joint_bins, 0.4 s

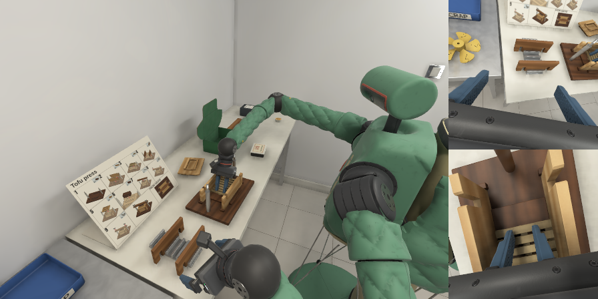R joints 94 19 -100 110 -87 61 -7, 618 184 52, -5 34 -94, 99 13 0, 30. L joints -41 47 81 139 -88 84 3, 376 612 232, 73 -16 -66, -15 -99 8, 110. Torso joints 551. Base. Camera 139 871 753, 48 -72 -50, -83 -55 0

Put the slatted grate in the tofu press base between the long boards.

127 117 129 122 127 128 133 69 128 128 128 128 128 128 128 255 128 128 128 128
